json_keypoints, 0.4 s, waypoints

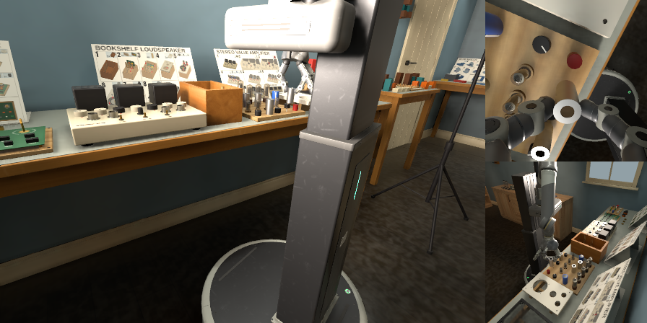R 273 -394 940, 0 0 -100, -100 -6 0, 26, tips 0 -24 176, 30 111 168, 0 25 177, -30 111 168. Base. Camera -289 625 1086, 57 -71 -41, -77 -64 4
{"arm": {"points": [272.6, -393.9, 1059.8, 295.8, -392.8, 939.9, 250.2, -395.7, 939.7], "thumb": [0.0, -24.5, 175.7], "index": [30.3, 111.0, 167.7], "middle": [0.0, 24.5, 177.4], "ring": [-30.3, 110.9, 167.7]}, "base": [0.0, 0.0, 0.000]}

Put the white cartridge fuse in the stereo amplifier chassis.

{"arm": {"points": [333.4, -405.0, 1105.2, 348.5, -403.7, 985.1, 317.7, -406.8, 985.2], "thumb": [0.0, -11.9, 171.4], "index": [30.3, 98.4, 175.4], "middle": [0.0, 4.9, 170.3], "ring": [-30.3, 98.3, 175.4]}}
